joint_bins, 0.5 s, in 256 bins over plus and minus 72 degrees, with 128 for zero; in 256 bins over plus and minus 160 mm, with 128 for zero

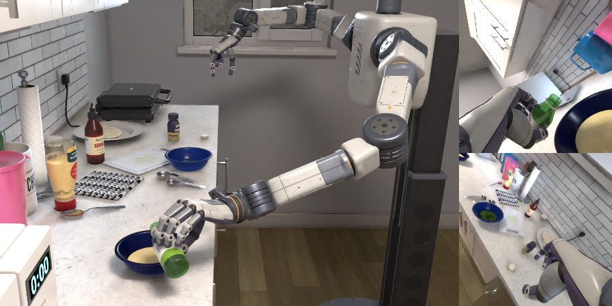R joints 120 73 -119 106 -87 51 -171, 550 -337 255, 0 0 -100, 91 41 0, 37, tips 15 11 125, 15 83 126, 6 43 74, -10 40 66, -22 39 59. L joints 32 58 -43 56 -52 -32 123, 653 702 95, 60 51 -62, -52 -34 -78, 38, tips 17 -16 125, 21 -70 126, 4 -69 126, -13 -65 121, -28 -61 109. Torso joints 817. Camera 551 1602 585, -2 -95 -32, -100 1 2

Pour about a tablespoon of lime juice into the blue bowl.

128 128 128 128 128 128 128 99 128 128 128 128 128 128 128 128 128 128 128 128 128 128 128 128 128 128 128 128 128 128 63 128 128 128 128 128 128 128 128 128 128 128 128 128 128 128 128
